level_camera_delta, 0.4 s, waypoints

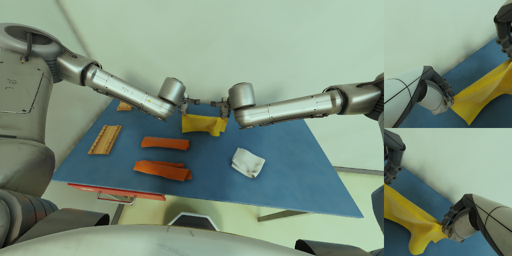R 156 458 457, 0 100 1, 10 -1 99, 0, tips 18 46 132, 25 60 135, 7 60 134, -11 56 131. L -39 458 480, 0 100 1, -10 1 -100, 0, tips 18 -46 132, 25 -60 135, 6 -59 134, -11 -56 132. Base. Head 6 50. Camera 736, 0 77 64, 100 0 0

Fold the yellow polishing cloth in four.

R502499487499500500501t500507497i499493497m500498499r500502500 L501499487500500500501t500492497i499507498m500501499r500498500 B501500500 E500500
